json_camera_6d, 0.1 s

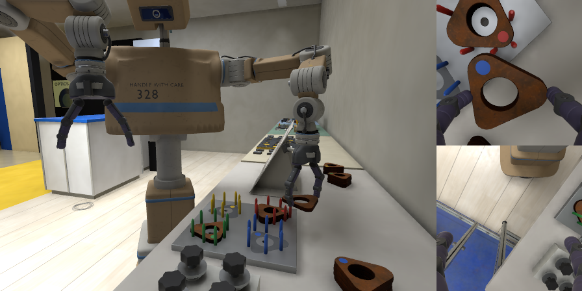R -279 -9 569, 0 99 17, 98 -4 21, 126, tips 0 -74 146, 0 74 147. L 234 140 672, 1 99 17, 86 -10 51, 85, tips 0 51 146, 0 -50 147. Base. Camera 352, 0 -99 -17
{"right": {"position": [-0.279, -0.009, 0.569], "rotation": [-0.209, -0.166, 0.964, 0.978, -0.037, 0.206], "gripper": 0.126, "thumb": [0.000, -0.074, 0.146], "index": [0.000, 0.074, 0.147]}, "left": {"position": [0.234, 0.140, 0.672], "rotation": [-0.518, -0.141, 0.844, 0.856, -0.099, 0.508], "gripper": 0.085, "thumb": [0.000, 0.051, 0.146], "index": [0.000, -0.050, 0.147]}, "base": [0.000, 0.000, 0.000]}

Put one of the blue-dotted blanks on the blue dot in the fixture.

{"right": {"position": [-0.279, -0.009, 0.569], "rotation": [-0.209, -0.165, 0.964, 0.978, -0.038, 0.205], "gripper": 0.126, "thumb": [0.000, -0.074, 0.146], "index": [0.000, 0.074, 0.147]}, "left": {"position": [0.195, 0.148, 0.640], "rotation": [-0.287, -0.160, 0.945, 0.958, -0.059, 0.281], "gripper": 0.070, "thumb": [0.000, 0.032, 0.145], "index": [0.000, -0.020, 0.143]}, "base": [0.000, 0.000, 0.000]}
